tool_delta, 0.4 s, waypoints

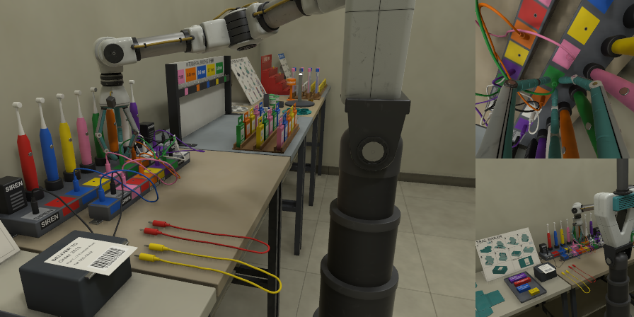R -346 321 1027, 0 100 1, -96 -1 30, 21, tips 0 -17 200, 14 8 200, -15 9 199. Base. Camera 391, 0 31 95, 100 1 0

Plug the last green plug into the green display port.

R500500490501500500501t500500499i500500500m500500500 B500500500
